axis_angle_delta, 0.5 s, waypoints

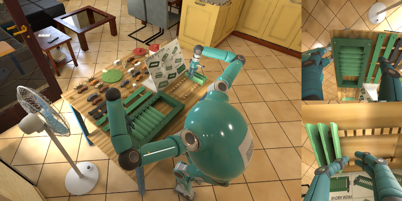R 356 -440 100, 2 5 -100, 10 99 5, 14, tips 0 -16 145, 12 15 147, -12 15 147. L 437 315 244, -2 -10 -99, 99 -11 -1, 126, tips 0 75 145, 12 -74 147, -12 -74 147. Base. Camera -60 744 1122, 39 -55 -74, -82 -57 0

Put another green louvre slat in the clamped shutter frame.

right position: -0.3 -4.3 -1.5; rotation: -0.99 0.16 0.00 2.5; gripper: 1.4; thumb: 0.0 0.0 0.0; index: 0.0 0.0 0.0; middle: 0.0 0.0 0.0
left position: 0.0 0.0 0.0
base: 0.0 0.0 0.0
